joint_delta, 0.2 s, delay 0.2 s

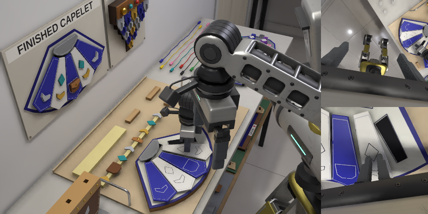R joints 54 81 -64 132 -101 86 70, 306 -305 873, 0 0 -100, -34 -94 0, 13. L joints 157 10 -129 63 -25 108 -141, 393 95 1299, 0 0 -100, 0 -100 0, 110. Torso joints 383. Base. Camera 587 583 1800, -16 -76 -63, -98 21 0

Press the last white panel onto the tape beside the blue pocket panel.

R500492499501494507507500 B500500500
